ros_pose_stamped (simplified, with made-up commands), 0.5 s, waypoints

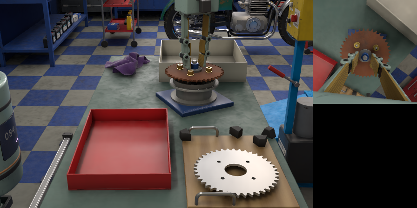R 712 214 150, 0 0 -100, 89 46 -1, 46. Camera 635 -1069 561, -4 91 -41, 100 4 -1
pose: {position: {x: 0.7116, y: 0.2139, z: 0.1502}, orientation: {x: -0.519, y: -0.855, z: 0.003, w: 0.000}}
gripper: {position: 0.0457}

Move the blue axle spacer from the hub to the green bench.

pose: {position: {x: 0.7117, y: 0.2140, z: 0.1510}, orientation: {x: -0.519, y: -0.855, z: 0.001, w: -0.004}}
gripper: {position: 0.0177}
